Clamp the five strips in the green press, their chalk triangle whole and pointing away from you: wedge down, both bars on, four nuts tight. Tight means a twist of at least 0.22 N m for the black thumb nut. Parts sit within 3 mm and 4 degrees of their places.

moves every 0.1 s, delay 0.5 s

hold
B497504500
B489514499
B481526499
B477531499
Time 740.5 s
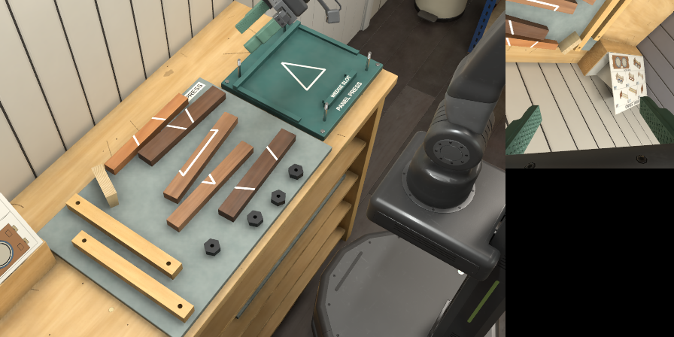C554 R494702472426556462516459410110e612637447

B481527499
B490514499
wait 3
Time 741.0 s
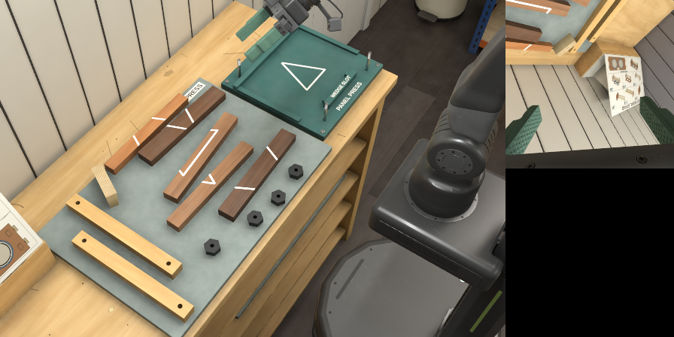C554 R495702461426556462516459410110e613637436

hold
hold
hold
hold
R500501500505496501460
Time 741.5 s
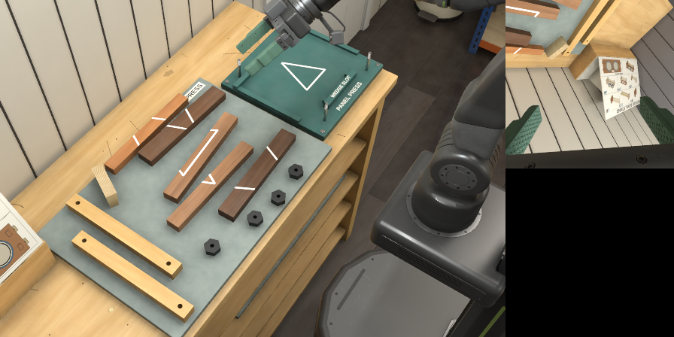C554 R495702458426556462515459410110e613637432

R499502499511491503460
R497503499517485505460
R497504500521481507500
R496505500523478508500
R497505499524477509460
R497505498523476510477
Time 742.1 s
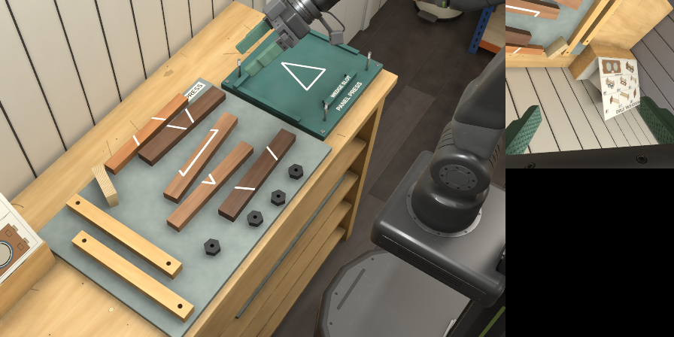C554 R495703457427557462519464409110e612637432

R497505499523476510500
R496506499523476509500
R496506499522476509500
R497505499522475509500
R497505499521475510500
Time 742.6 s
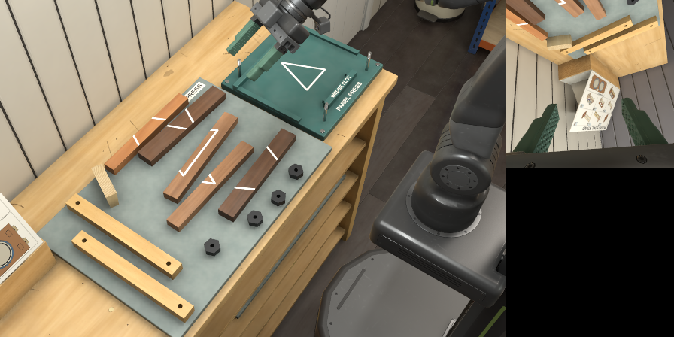C554 R493705457433563460555506417070e607637434

R497506499521474510500
R497506500521474510500
R497505499520474510500
R497505499519474510500
R497505499519473510500
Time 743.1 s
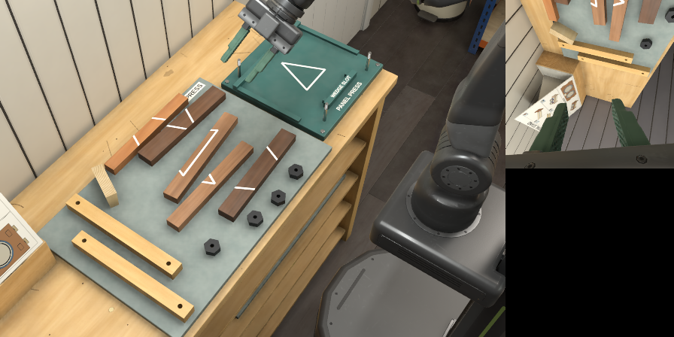C554 R491708456441569458580544460049e602637436

R497505499519472510500
R497505499518472510500
R497506499518473510500
R497505500518472510500
R497505499517471509500
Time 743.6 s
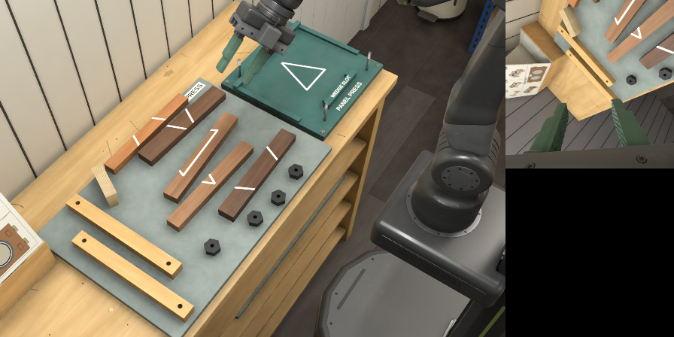C554 R489711456448574458575563519049e597637438

R497505500516471509500
R497505499515471510500
R497505499515471510500
R497505499515471510500
R497505499515470509500
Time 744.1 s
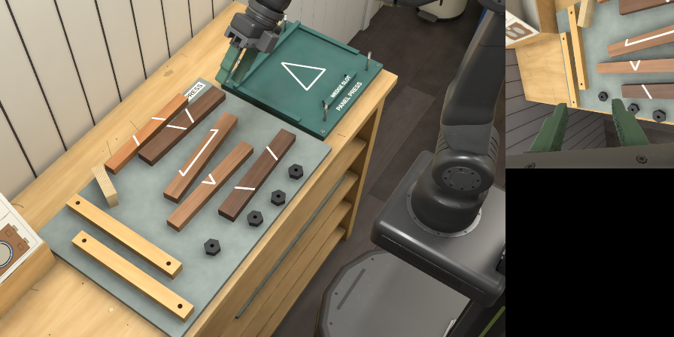C554 R487714455456580459539559571049e592638440

R498505500514470509500
R497505500513470509500
R497505500513469509500
R497505499512470509500
R498505500511472508500
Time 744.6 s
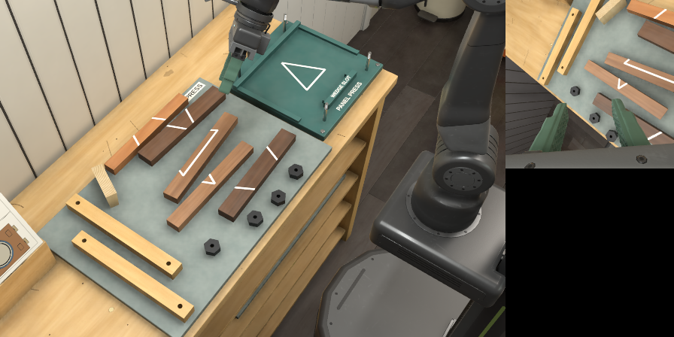C554 R485717455463584460485537592049e587639441

R499503500509478507500
R499502499506484505500
R500500499503491503500
hold
hold
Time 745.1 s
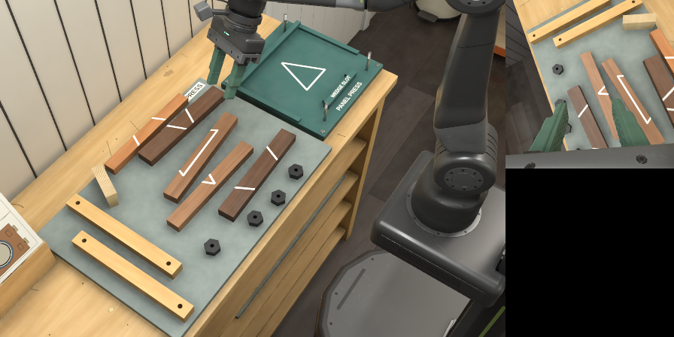C554 R483720455471588462433510574049e581640441

hold
R501500500
hold
R502500501
hold
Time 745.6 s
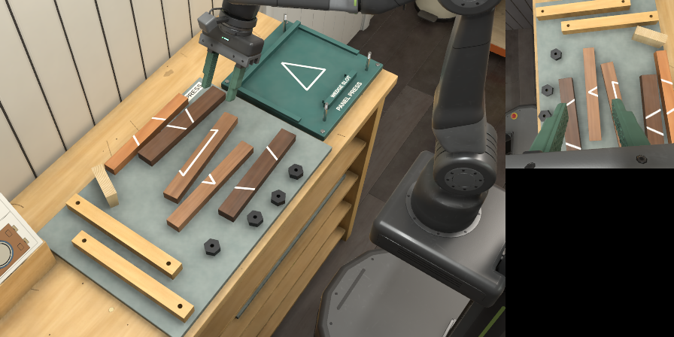C554 R482721455473589463419500559049e580640441

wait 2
R501501499
R501505500e500506500
R501511500e500513500
R501518500e500519500
R501523500e500521500
R501526500e499522500
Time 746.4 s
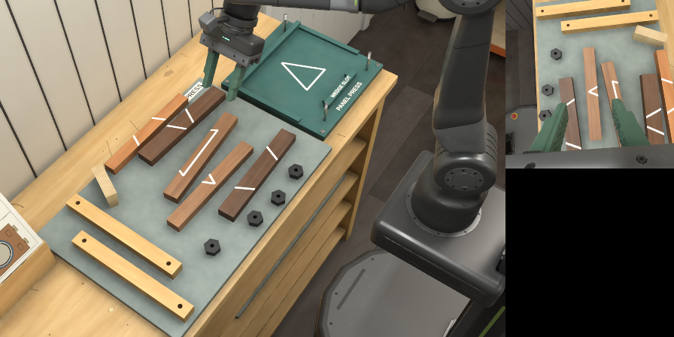C554 R483721455473589463419500559049e580640441

R501525500e499522500
R501522500e500521500
R501520500e500521500
R501520500e500521500
R501520500e500521500
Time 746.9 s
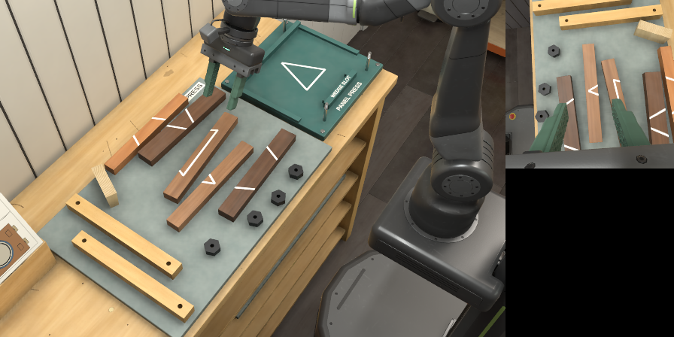C554 R483730455473589463419500559049e580650441

R501520500e500521500
R501519500e501521500
R501520500e501521500
R501520500e500521500
R501520500e500521500
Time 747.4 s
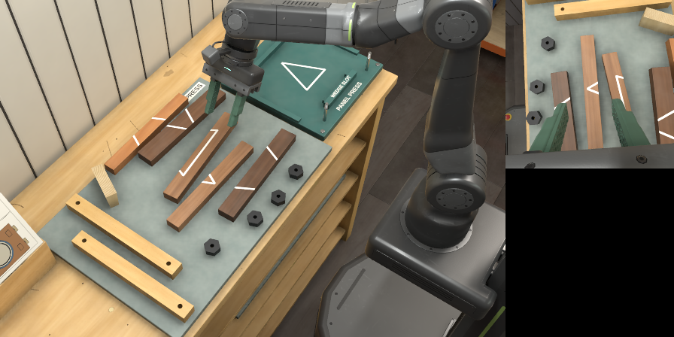C554 R483743455473589463419500559049e580661441

R501519500e501521500
R501516500e501521499
R501511500e502518499
R501505500
hold
